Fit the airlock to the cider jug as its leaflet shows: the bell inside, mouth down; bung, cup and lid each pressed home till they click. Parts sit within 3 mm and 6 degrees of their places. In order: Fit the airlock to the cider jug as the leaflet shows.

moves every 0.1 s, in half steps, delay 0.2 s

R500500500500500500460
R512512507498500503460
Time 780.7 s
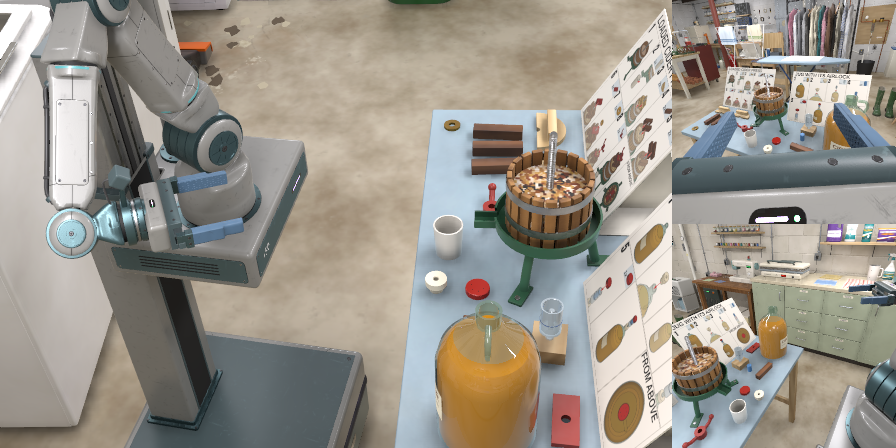C542 R445716514595507529530498405110e398652562

R531532516497498508460
R553554526495498514488
R570570530493496520500
R580578530490496523500
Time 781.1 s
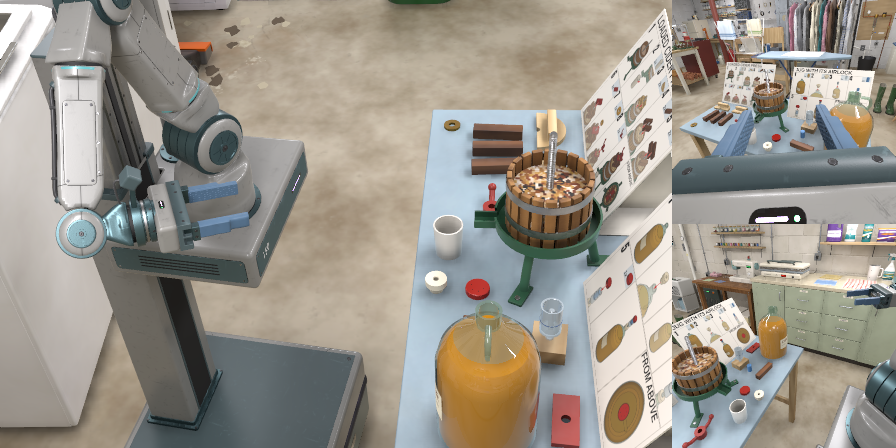C542 R449720516595510530530498405069e399652562

R583578526492496524500
R586578522492496524500
R584578521490496523500
R584578521490498523500e519508472
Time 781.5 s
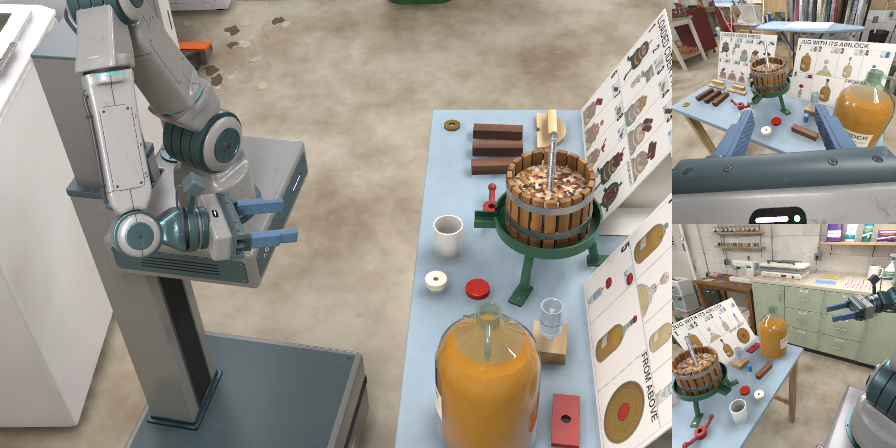C542 R463733521592524532533497406069e404652559

R583578523490498523500e520510467
R582578527491498526500e525512464
R580580530491496526500e532514461
R576580535489496524500e537518458
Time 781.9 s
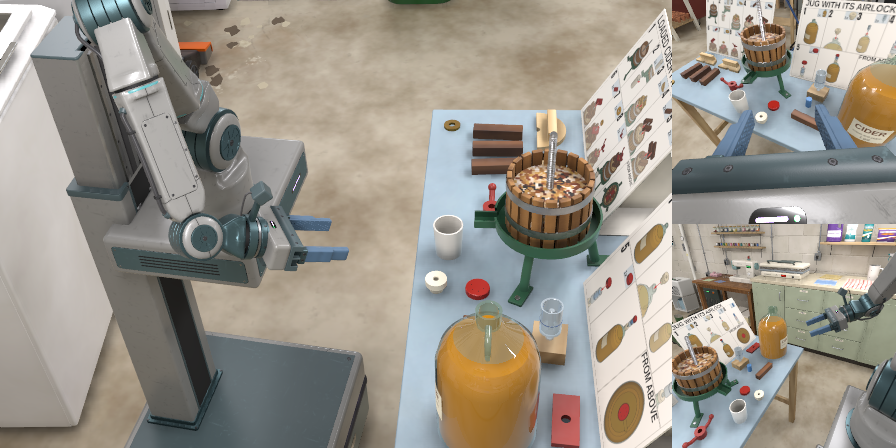C542 R482751526585542532537497407069e408654553

R573582540489496524500e542522454
R567582544489498524500
R564582548489498524500
R559582555490498523500
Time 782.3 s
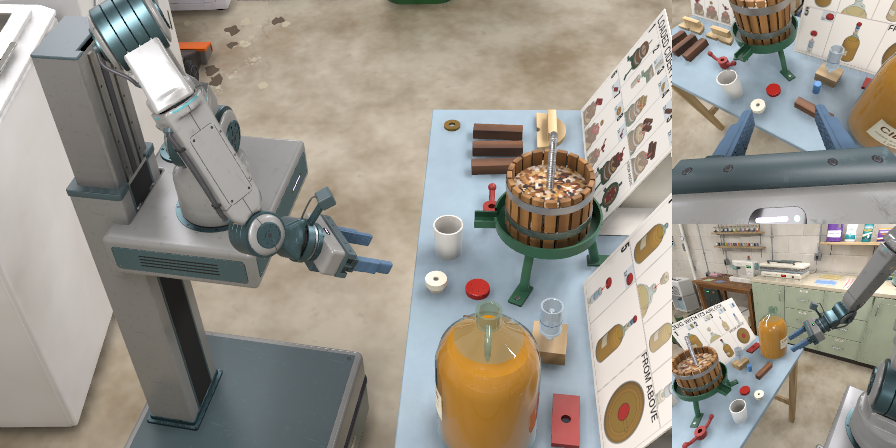C542 R498767534575558531540497408069e415658543

R554584558492496524500
R547582561491496526500
R541580561489496524500
R533580565490496523500
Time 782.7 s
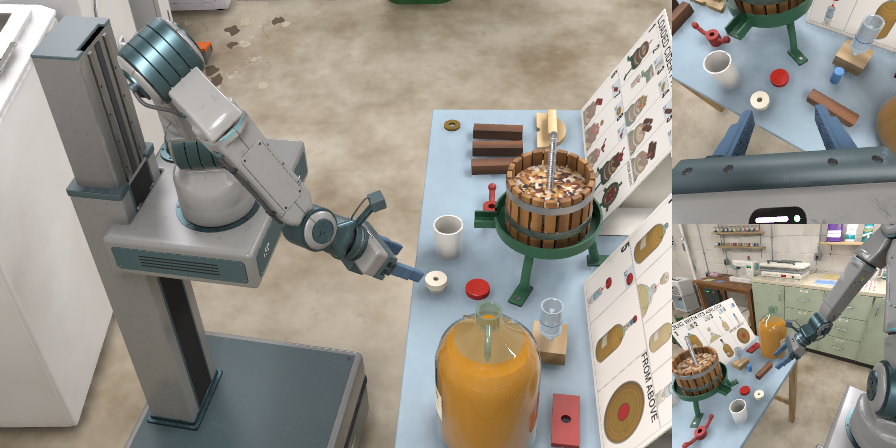C542 R508782543566569529542498409069e426665532

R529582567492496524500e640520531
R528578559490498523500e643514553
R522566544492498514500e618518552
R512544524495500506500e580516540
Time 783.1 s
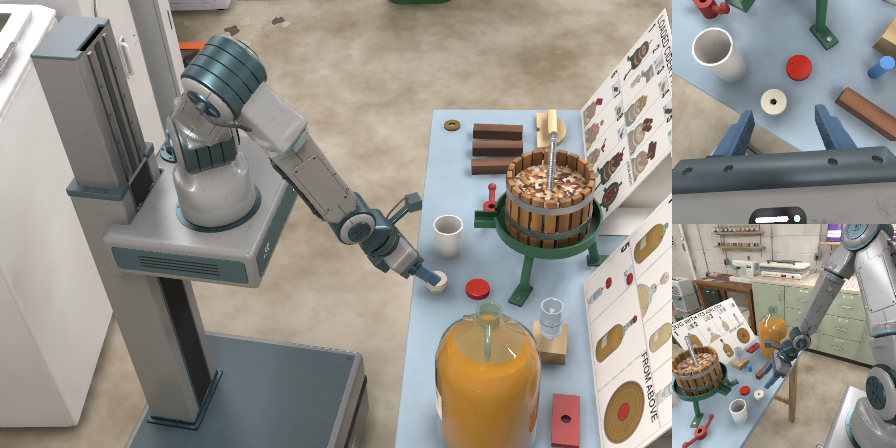C542 R516801558551582526546500411069e447673529

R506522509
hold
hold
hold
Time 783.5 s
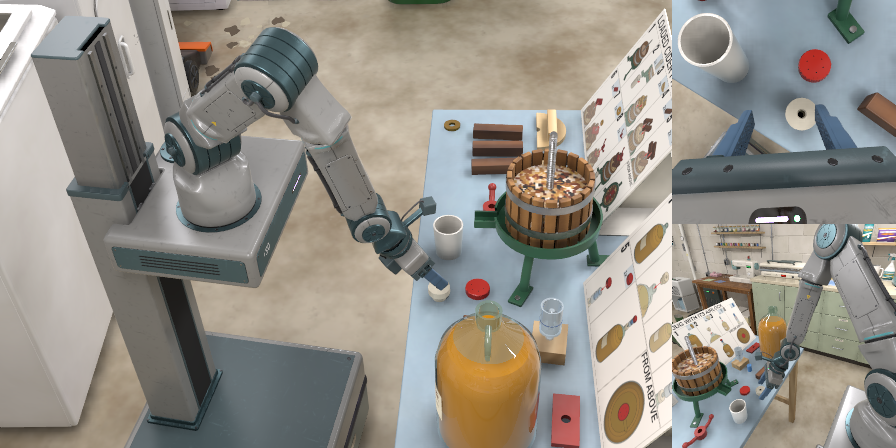C542 R519809562547585524546500411069e464676537

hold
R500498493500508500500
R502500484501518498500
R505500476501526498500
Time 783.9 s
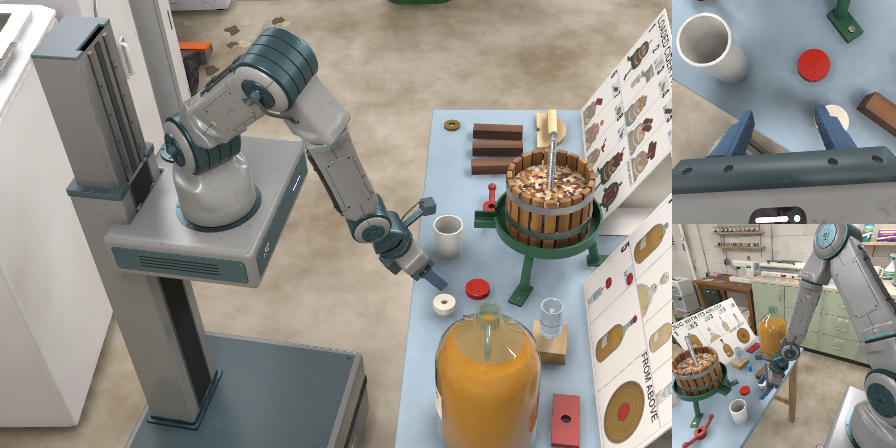C542 R519809562547585524546500411069e465676537

R506500469500532497500
R505498466500534497500
R504500465501534496500
R504500465501534496500
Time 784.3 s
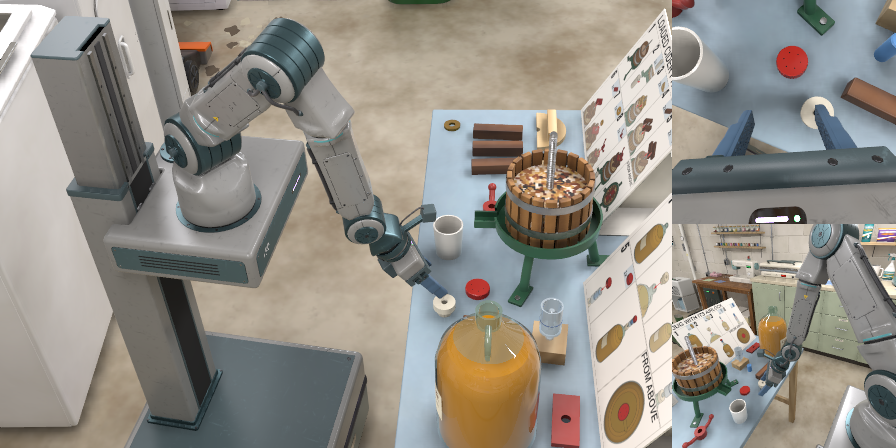C542 R520809557552584515528500404069e467675541

R505502466500534497500e524498531
R509508474501526498500e533504533
R515516481501518498500e538512529
R520526487500510500500e543522523
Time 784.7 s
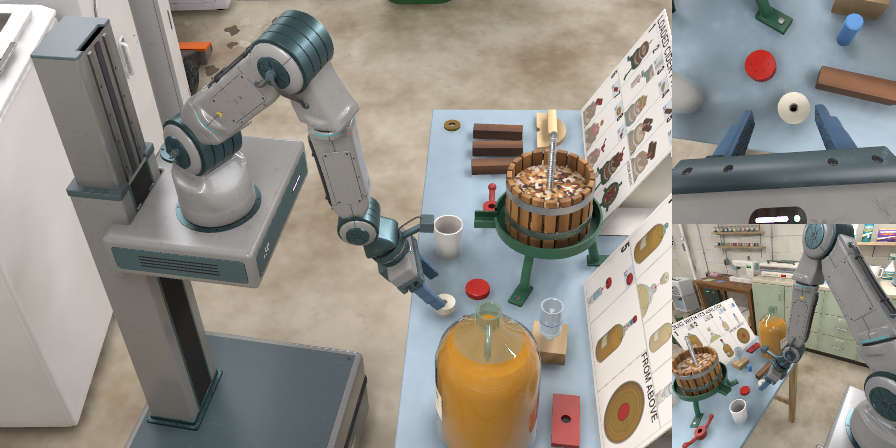C542 R520809551555583504507500400069e470674545

R521530496e544528521
R516522499e530520513
hold
hold
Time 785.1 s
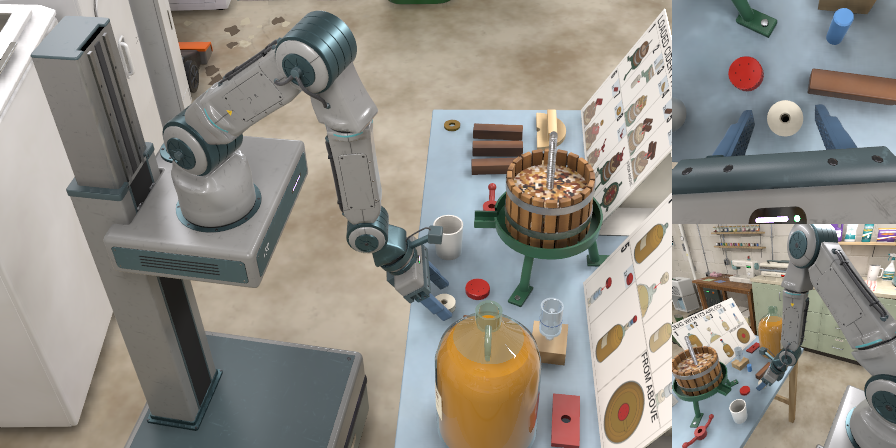C542 R525814548556583500499501400069e479678550

hold
hold
R500500500500500500460
R499500502500500500460
R500500500500500500460
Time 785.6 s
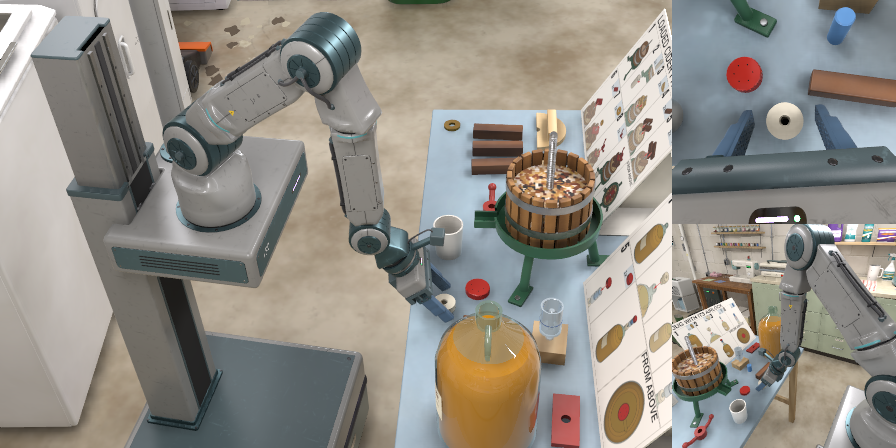C542 R525815548556583500499500400069e480679550

R500500500500500500460
hold
hold
R498486499500502500500e495486514
R498458499500504500500e482464534
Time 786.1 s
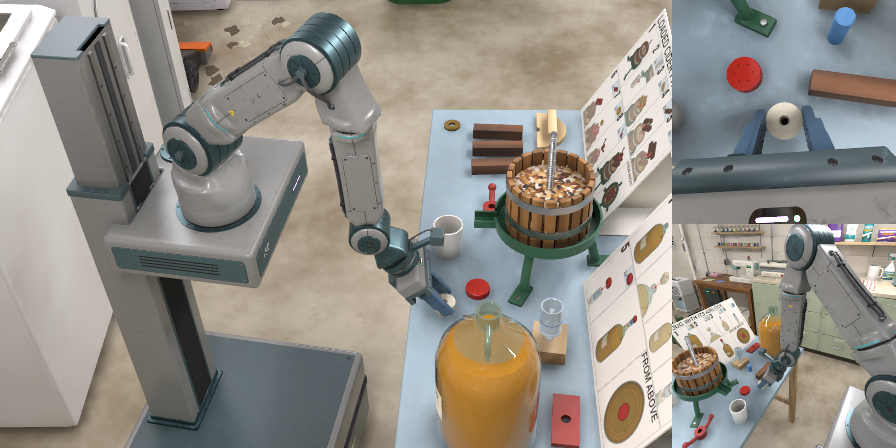C542 R525815548556583500499500400040e480679550

R499428494500510500500e457438543
R501406488500516500500e434424550
R501394478500518500500e419422551
R500392470499520502500e407428540
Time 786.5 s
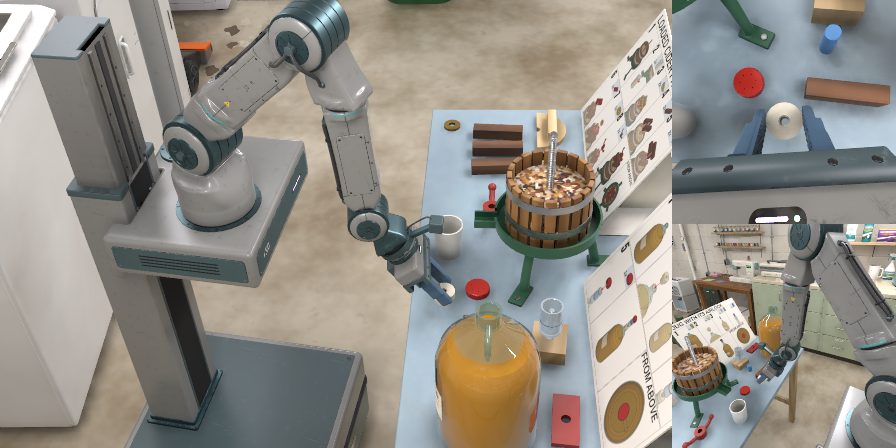C542 R525805547556583497494500400040e476672556

R500394460499520502500e402440523
R502398451502520501500e402454506
R502412451502518501500
R501432456500516500500
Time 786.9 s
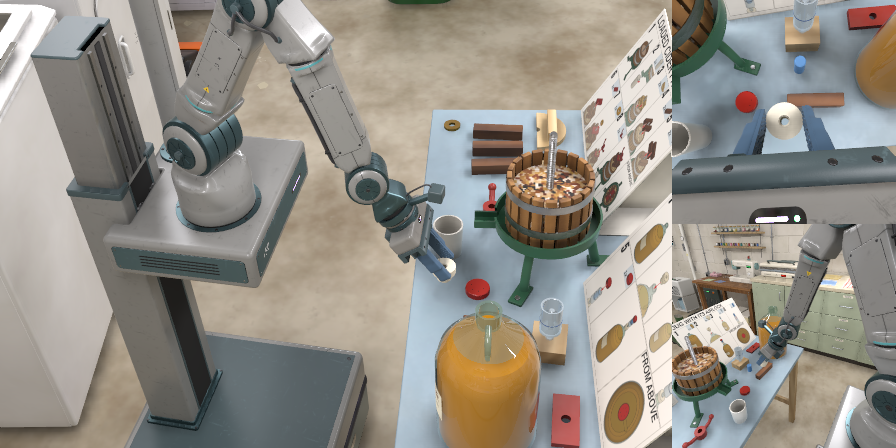C542 R525784541554583489480500402040e459658564

R499450462500512500500
R499456464500510500500
R499450459500512500500e435502456
R498442453500514500500e433504459
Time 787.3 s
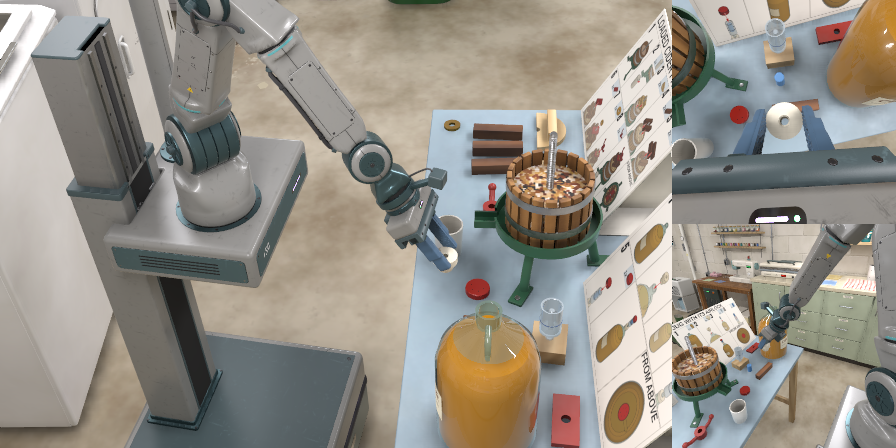C542 R525770532552584484470500404040e443653562

R496432446500516500500e435502470
R492424441501520498500e444498485
R492418434500522497500
R492418424498524499500
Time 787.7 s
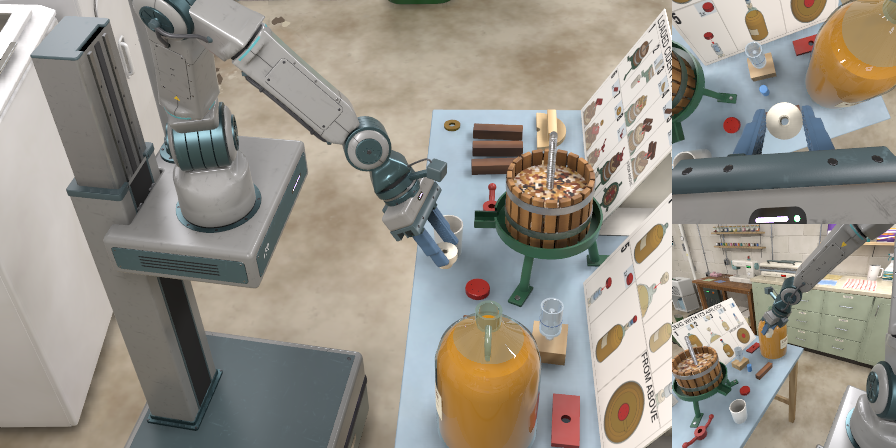C542 R524758522550584478461500408040e430653554

R494422418498524499500
R502438411500524500500
R510456404500522500500
R517480415500518500500
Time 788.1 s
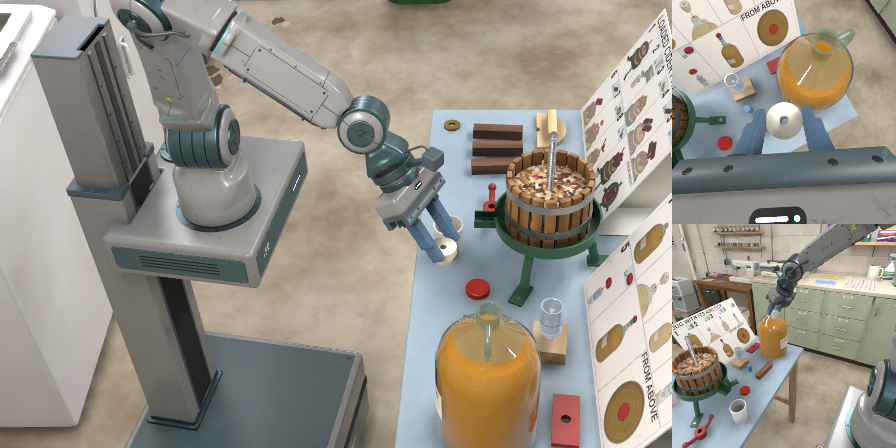C542 R522744509547583471448500415040e422653554

R517496435498512499500
R511502466
hold
hold
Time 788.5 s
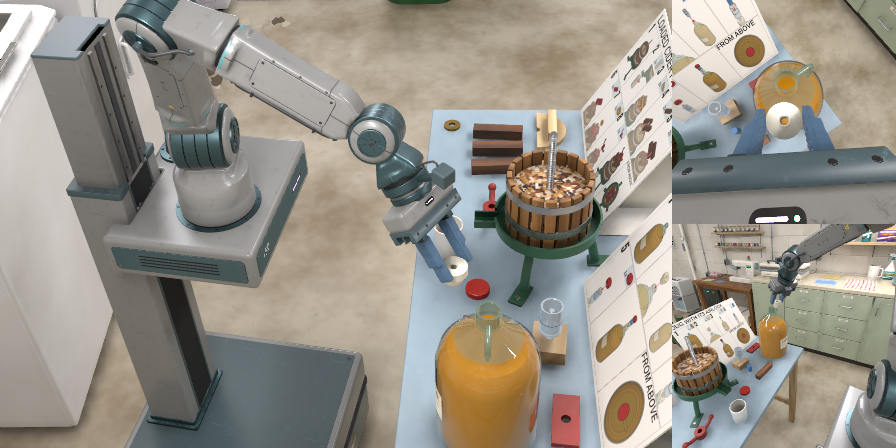C542 R525738491543583465437500422040e425656546

hold
hold
R509500492
R519500485
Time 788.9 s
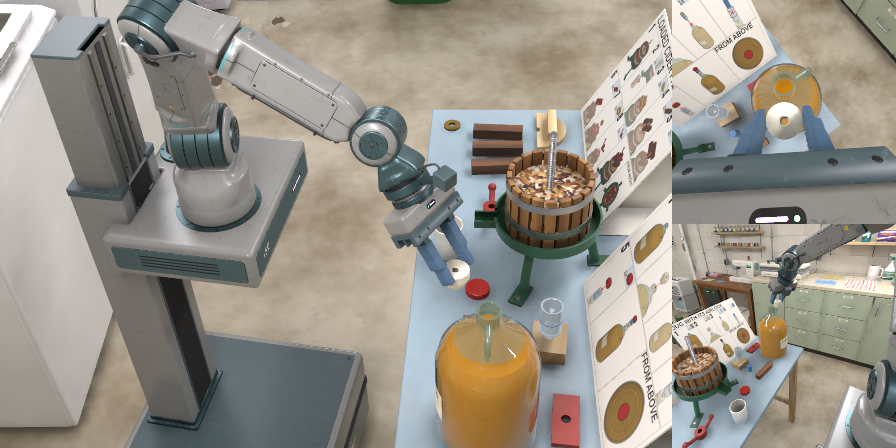C542 R525738491543583465437500422040e425657545

R532504474
R539508469
R540510467
R537510468
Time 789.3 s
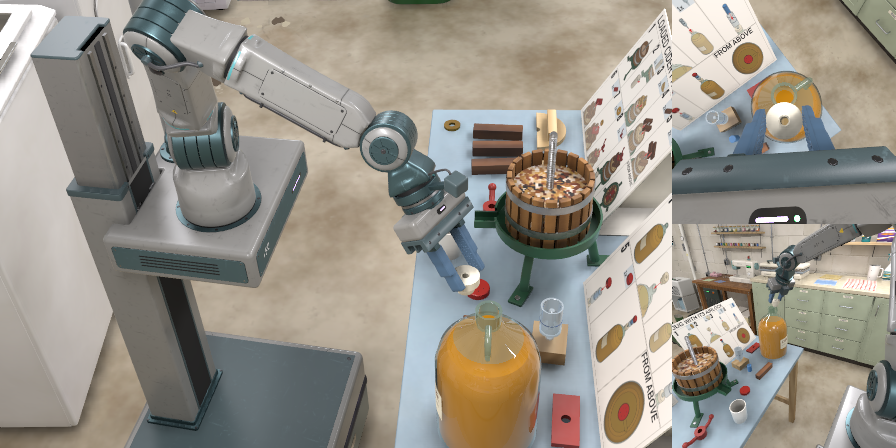C542 R530739487543583465437500422040e428659542

R527512478
R514514488
R504516498
R500518500
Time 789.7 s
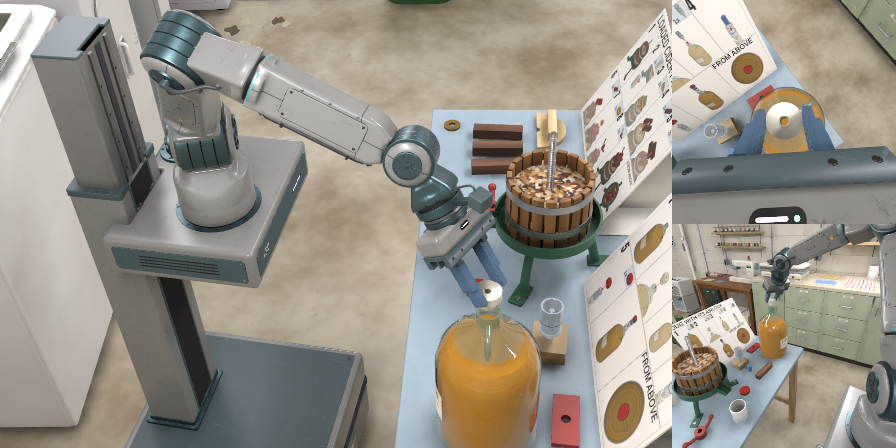C542 R536741482543583465437500422040e433664535

R500522500
R500524500
R500524500
R500526500502500501500
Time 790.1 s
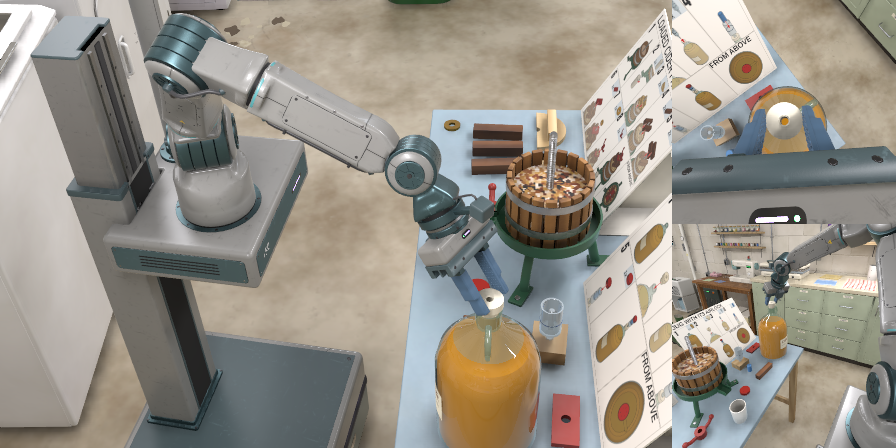C542 R537745481543583465437500422040e435665534

R501524498
R501534498503500502500
R501536498504500505500
R501530498
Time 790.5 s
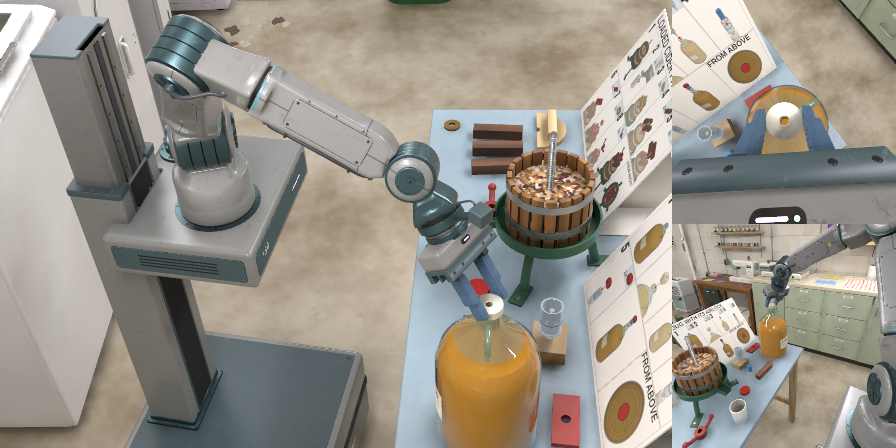C542 R537748481544582464437500422040e436666533

R501518498
R500508500502500501500
R500506500
hold
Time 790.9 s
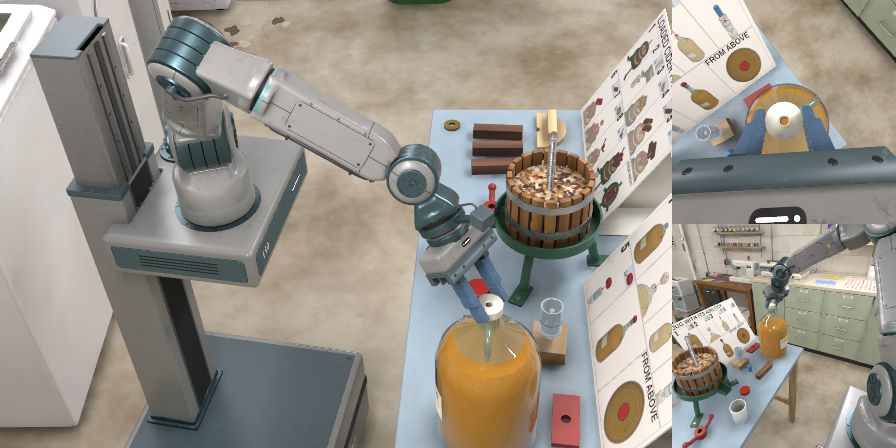C542 R537749481543583464437500423040e436666533

hold
R500506500502500501526
hold
hold
hold
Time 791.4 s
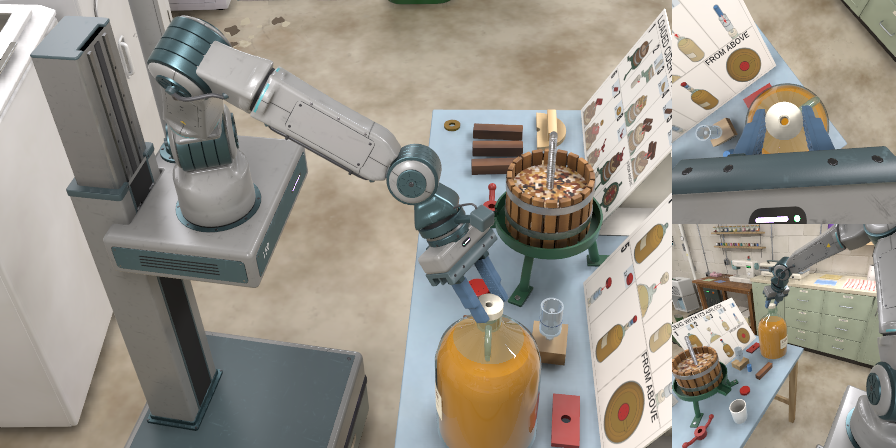C542 R536749481543583465437500423048e436666533

R491488508
R475472519
R459462544500498500500
R450466573500496500500
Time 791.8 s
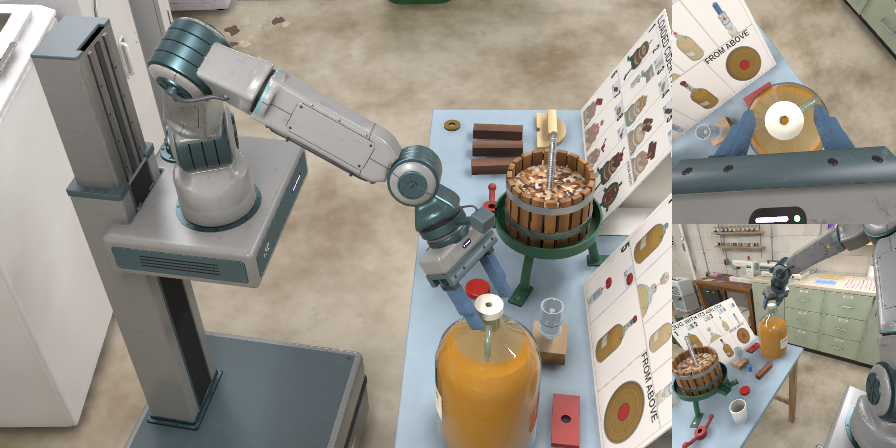C542 R536749482543583465437500423066e436666533

R460486595
R478508609502498501500
R503530608503498502500
R527544601502498504500
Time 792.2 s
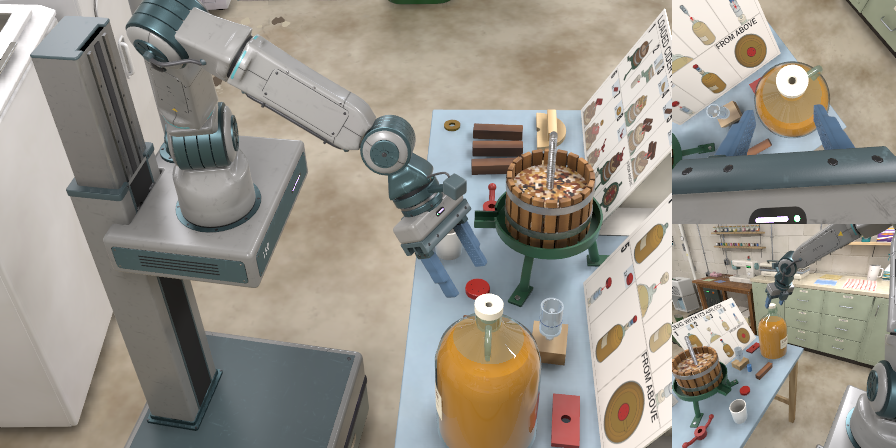C542 R528743492543583466438500422066e428657545

R548554586502498504500
R563562573502496501500
R570570556501494498500
R576576542498492496500
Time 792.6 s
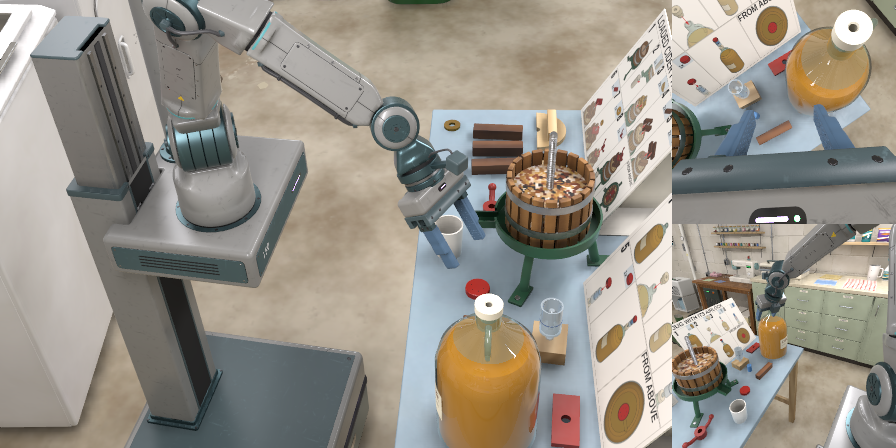C542 R532751515542584467439500421066e435654554

R579580532498490496500e589546475
R577584521496488495500e589554472
R571588509496488495500
R568592504496488495500
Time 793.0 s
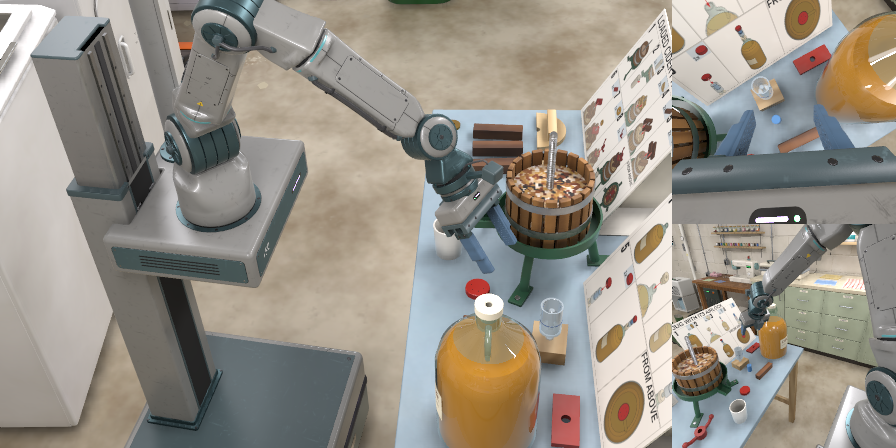C542 R547766524545584469443500418066e453661550

R558584499498492496500
R542570494
R523544493498498499500
R509520494
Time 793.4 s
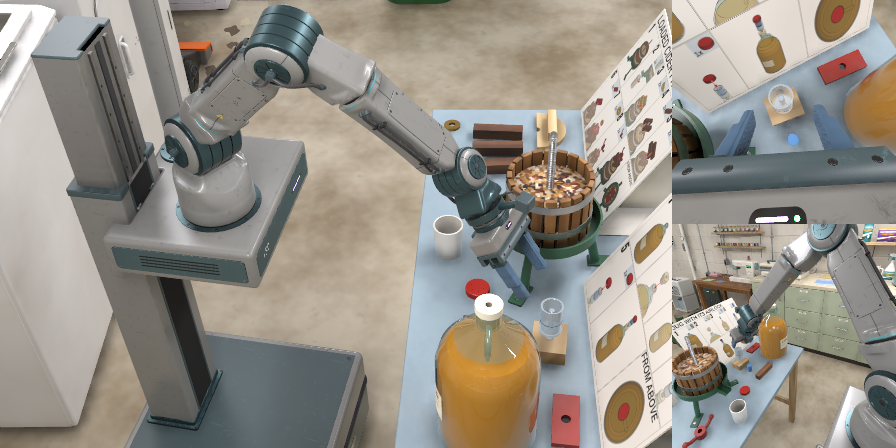C542 R560784526550582471450500414066e469673545

hold
hold
hold
R510520493
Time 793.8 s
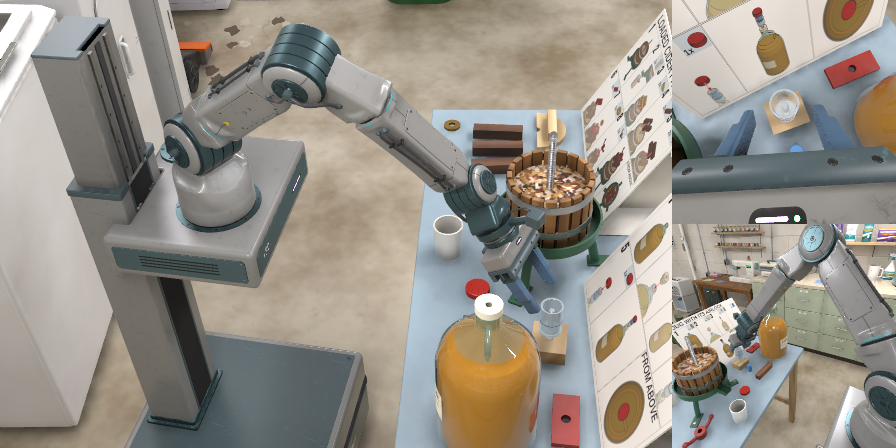C542 R564790525550582471450500413066e473678542

R522540487
R529552482
R526544485
R514524491
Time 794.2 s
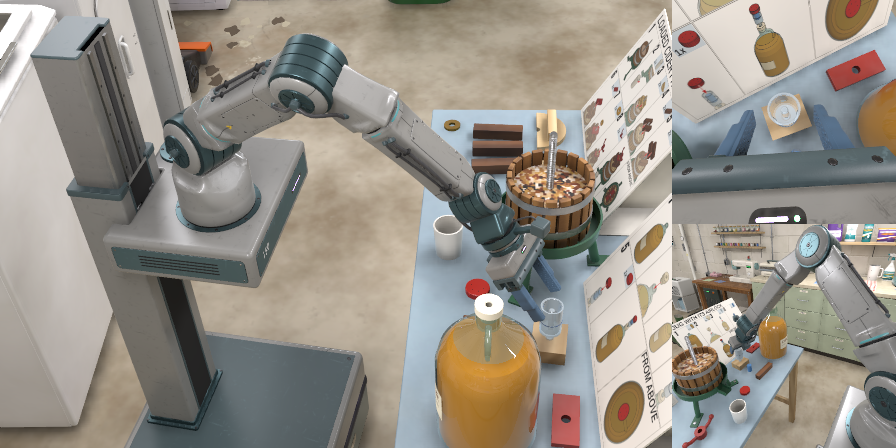C542 R565794524550582471450500413066e476682541

R505510496
hold
hold
hold
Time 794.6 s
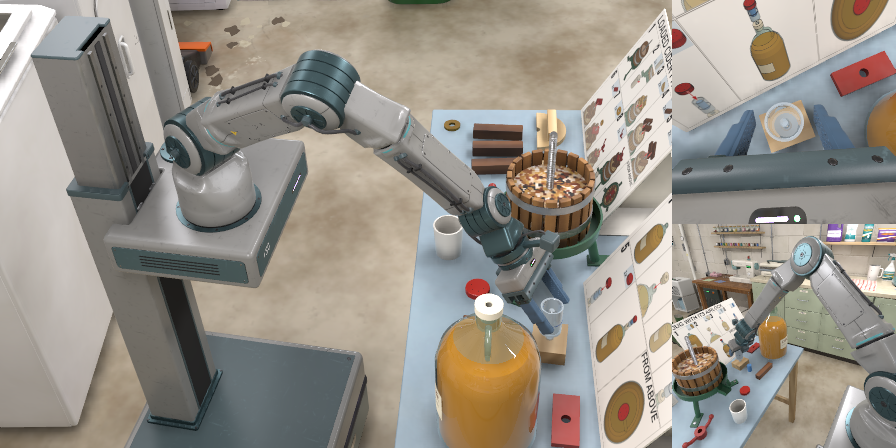C542 R569800522550582471450500413066e479687539

R498498499500500500460
R498498499500500500460
R500500500500500500460
R500500500500500500490
R500488500500500500490
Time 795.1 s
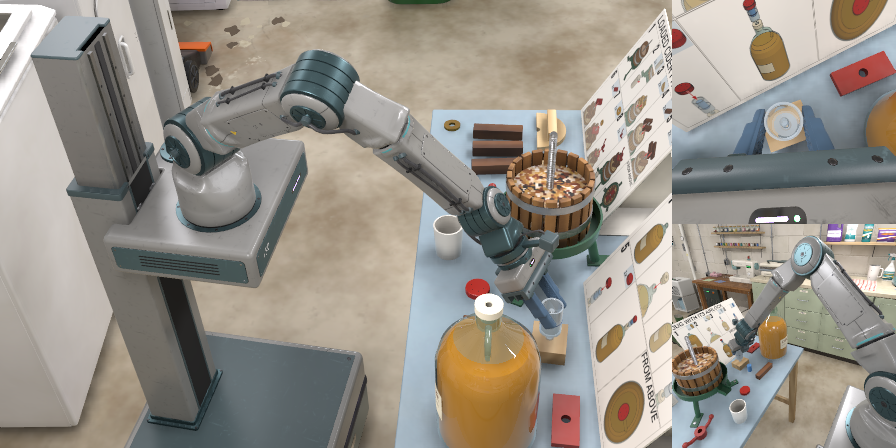C542 R569799522550582471450500413037e479687539

R500464500500500500490
R496438499e475462513
R488422499500502500500
R473414492500504500500
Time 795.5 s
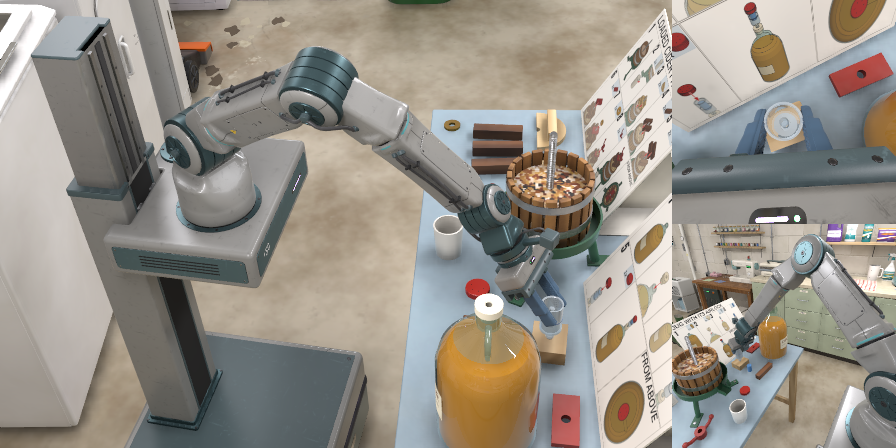C542 R569797521550582471450500413037e478685540

R460406487500506500500
R448406483500508500500
R442408481502508501500
R440412480502508501500
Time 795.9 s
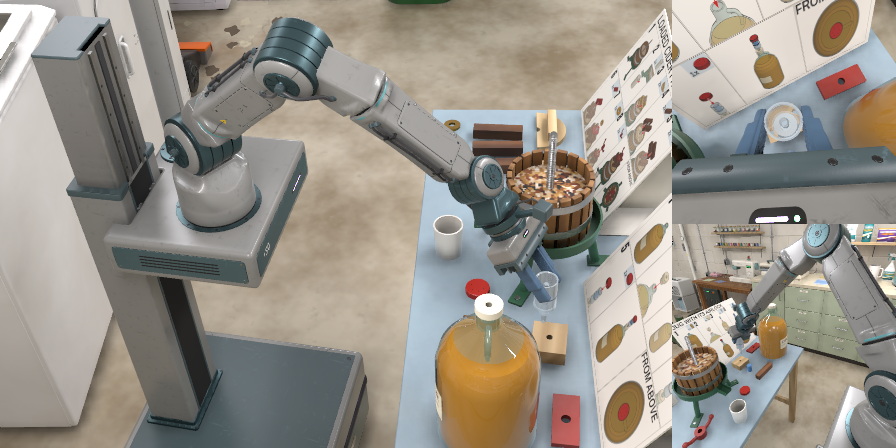C542 R564780520550581470448500414037e469674543

R439410478502508501500
R438410476500508500500
R439412474500508500500
R440412470500510500500
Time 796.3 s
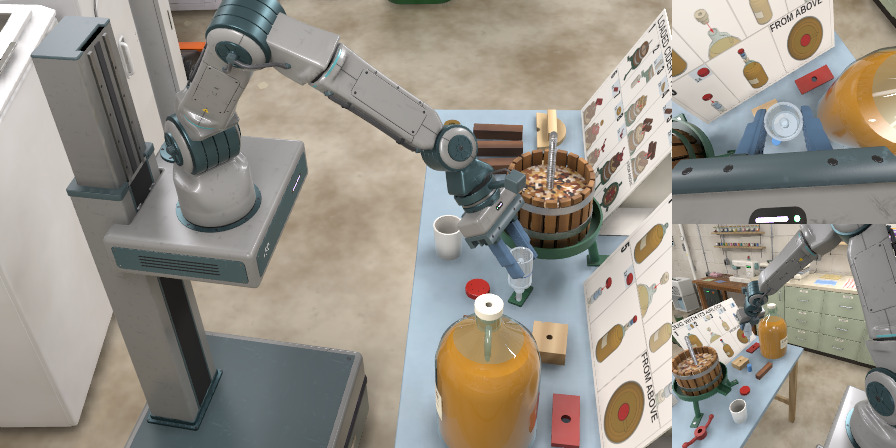C542 R554764517548582468444500417037e453663547

R441412468500510500500
R443412462500508500500
R443416456500508500500
R447424444502510501500
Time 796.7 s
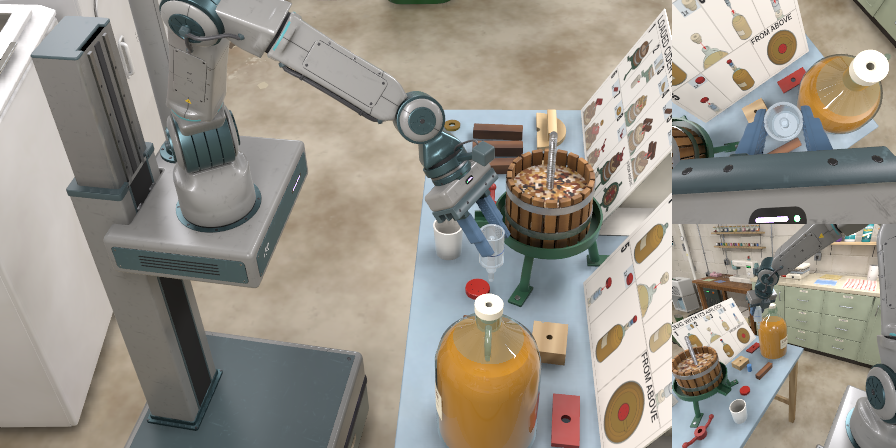C542 R540743511546581464438500421037e438655553

R454432432502510501500e460496497
R467448427500508500500e473504479
R481468433
R494484455500502500500
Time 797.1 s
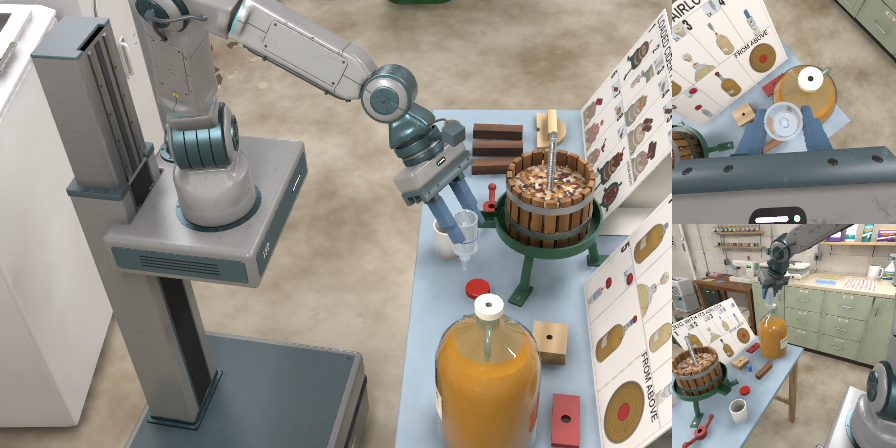C542 R529727500543582462433500425037e428652557

R499494479
hold
hold
hold
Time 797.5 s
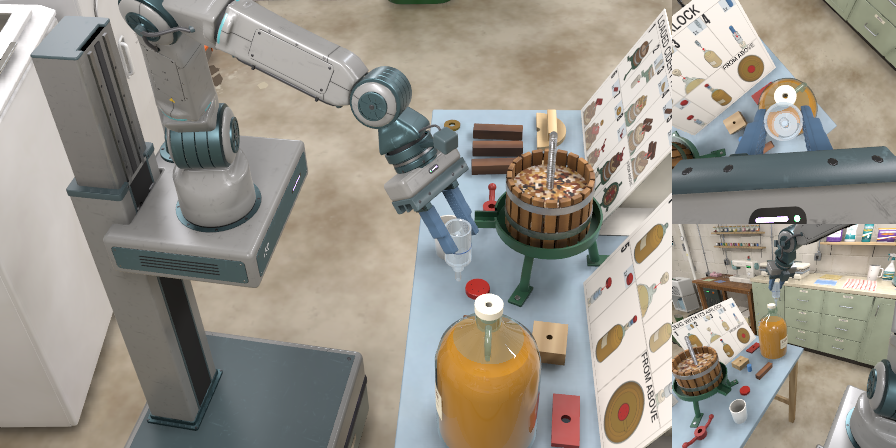C542 R527723490542582461432500427037e426653552

R508500493
R518500486
R529502475498500499500
R537502465
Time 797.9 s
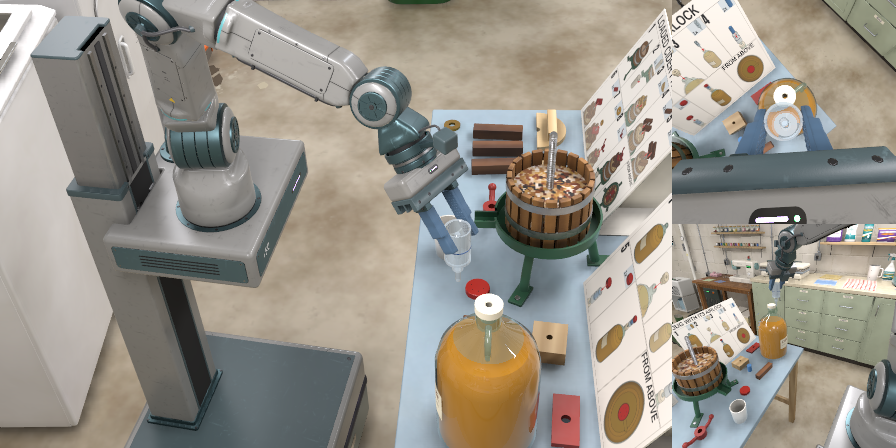C542 R527723490542582461432500427037e426654552

R537504465497500500500
R534504468
R526506479
R514508488
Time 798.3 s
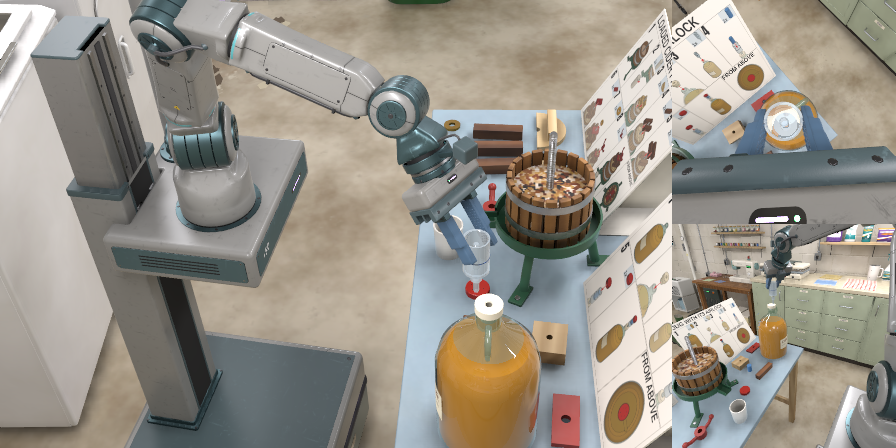C542 R532723485543581460432500427037e431658545

R504512495
R500514500
R499518502
R500522500
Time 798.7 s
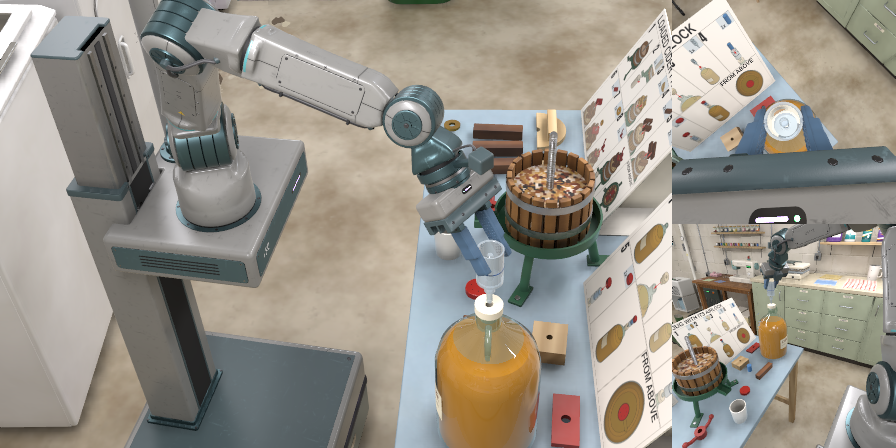C542 R537725481542581460432499427037e434660541

R500526500
R500528500
R500524500
R500522500502500501500
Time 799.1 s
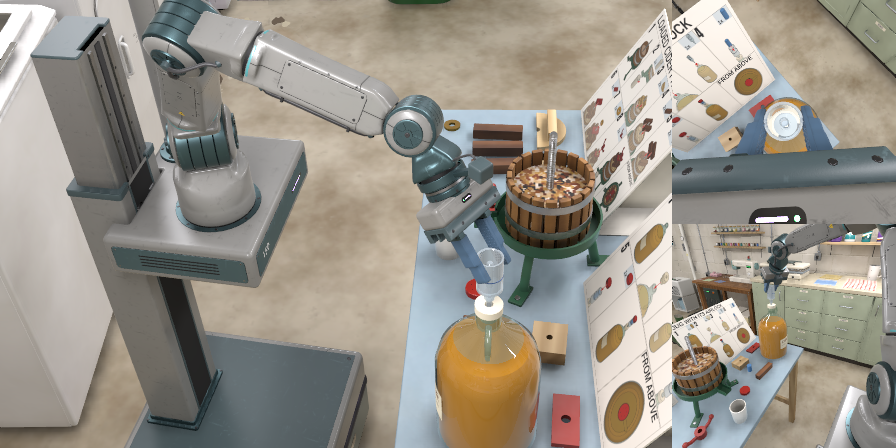C542 R537730481542581460432499427037e434661540

R501526498
R501536498505500504500
R501538498
R501536498
